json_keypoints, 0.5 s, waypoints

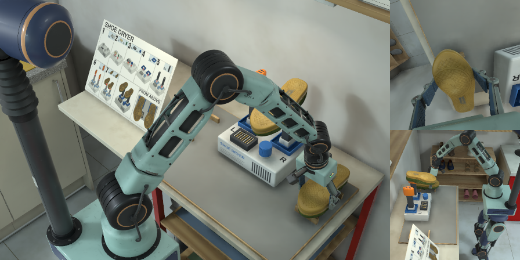R 544 -220 86, 24 -1 -97, 0 100 -1, 96. Base. Camera -342 -641 1187, 51 54 -67, 71 -70 -3
{"arm": {"points": [515.5, -218.6, 202.8, 544.5, -277.7, 86.9, 544.3, -161.7, 85.8]}, "base": [0.0, 0.0, 0.000]}

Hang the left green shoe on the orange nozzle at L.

{"arm": {"points": [515.6, -218.5, 216.5, 544.5, -271.9, 100.5, 544.2, -167.2, 99.5]}, "base": [0.1, 0.0, 0.000]}
